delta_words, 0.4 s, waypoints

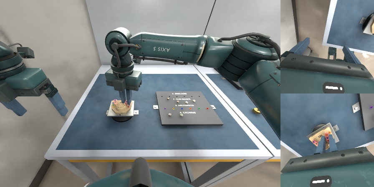R -54 284 300, 0 100 -1, 96 0 -29, 13. L -276 228 197, 0 100 0, 100 0 0, 110. Base. Head 0 40. Camera 352, 0 64 77, 100 0 0

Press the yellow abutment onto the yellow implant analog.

R right 32 up 28 away 1 L right 0 B500500500
